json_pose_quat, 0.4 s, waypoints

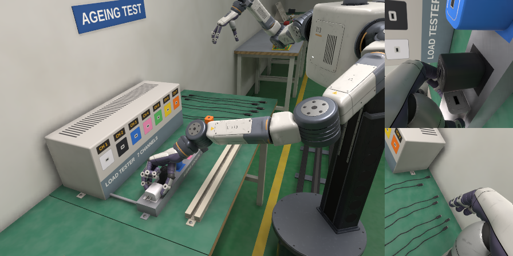R 356 -484 344, 0 0 -100, 100 0 0, 96, tips 15 -12 123, 21 106 124, 4 106 125, -13 107 122, -28 104 102. L 779 224 58, 41 55 -73, -81 59 0, 39, tips 15 -19 125, 24 -72 126, 6 -73 125, -10 -40 66, -21 -40 60. Base. Camera 725 856 608, -10 -87 -49, -99 16 -7
{"right": {"position": [0.356, -0.484, 0.344], "rotation": [0.000, -0.707, -0.707, 0.000], "gripper": 0.096, "thumb": [0.015, -0.012, 0.123], "index": [0.021, 0.106, 0.124], "middle": [0.004, 0.106, 0.125], "ring": [-0.013, 0.107, 0.122], "little": [-0.028, 0.104, 0.102]}, "left": {"position": [0.779, 0.224, 0.058], "rotation": [0.331, -0.423, 0.827, 0.166], "gripper": 0.039, "thumb": [0.015, -0.019, 0.125], "index": [0.024, -0.072, 0.126], "middle": [0.006, -0.073, 0.125], "ring": [-0.010, -0.040, 0.066], "little": [-0.021, -0.040, 0.060]}, "base": [0.000, 0.000, 0.000]}

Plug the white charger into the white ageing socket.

{"left": {"gripper": 0.020, "thumb": [0.017, -0.045, 0.118], "index": [0.022, -0.060, 0.123], "middle": [0.006, -0.061, 0.122], "ring": [-0.010, -0.040, 0.063], "little": [-0.021, -0.040, 0.057]}}
